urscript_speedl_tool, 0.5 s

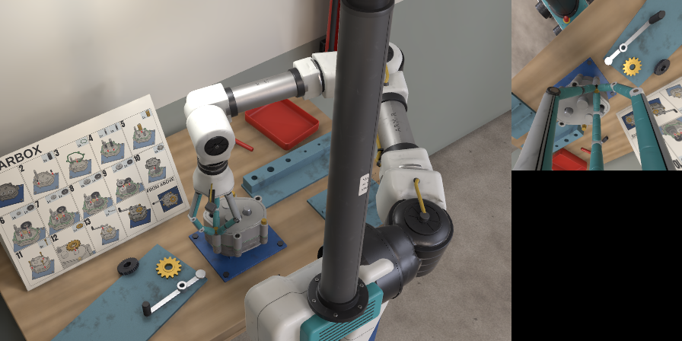R -76 1221 947, 0 100 0, -86 0 52, 6, tips 0 -9 199, 8 4 199, -8 4 199. Base. Camera 1342, 1 74 68, 100 -1 0

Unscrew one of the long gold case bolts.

speedl(in_tool([0.002, 0.001, -0.008, 0.00, 0.00, -0.69]), a=5)
rq_move(255)
set_thumb([0.000, 0.000, 0.000])
set_index([0.000, 0.000, 0.000])
set_middle([-0.002, 0.003, 0.000])
set_base([0.000, 0.000, 0.000])
